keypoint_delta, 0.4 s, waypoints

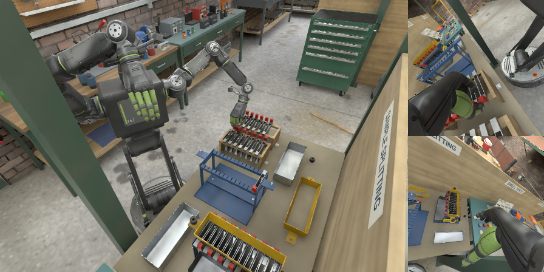R -190 399 599, 0 100 0, 45 0 -90, 96, tips 15 -12 123, 21 106 124, 4 106 125, -13 107 122, -28 104 102. L 150 874 1084, 0 100 0, 56 0 83, 14, tips 16 -26 124, 15 -67 125, 6 -43 74, -10 -40 66, -21 -39 59. Base. Camera 1024, -3 67 75, 100 5 0

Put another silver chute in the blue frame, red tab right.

R500500500500500500500500500 L499525500505499504500500496t500500500i500500500m500500499r500500500l501500500 B500500500
